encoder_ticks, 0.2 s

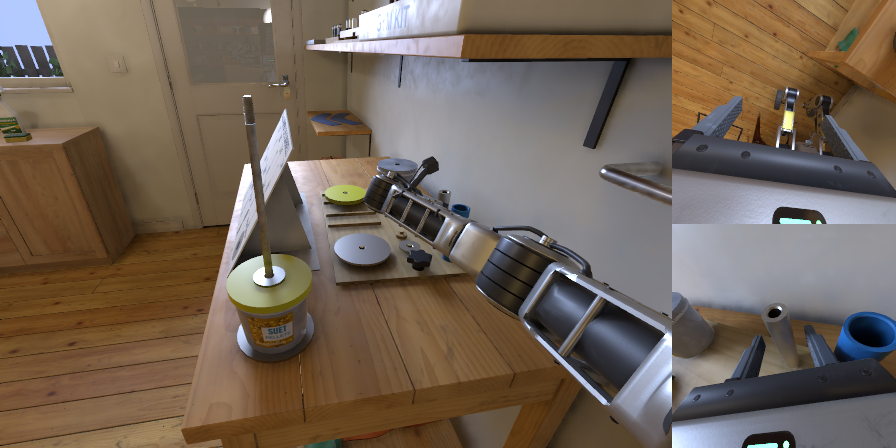R joints 69 29 -57 41 -3 -84 -93, 635 -520 89, 20 -88 -43, -97 -22 1, 56. L joints 110 57 -79 122 -65 107 -109, 326 209 220, 0 0 -100, 0 -100 0, 110. Torso joints 338. Base. Camera 123 -36 418, 80 -35 -48, -40 -92 0
2836,2376,1401,2510,2009,1088,985,56,3297,2694,1154,3440,1308,3264,803,110,338,0,0,2048

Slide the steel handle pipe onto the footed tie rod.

2840,2374,1402,2493,2008,1105,983,56,3297,2694,1153,3440,1308,3265,803,110,338,0,0,2048
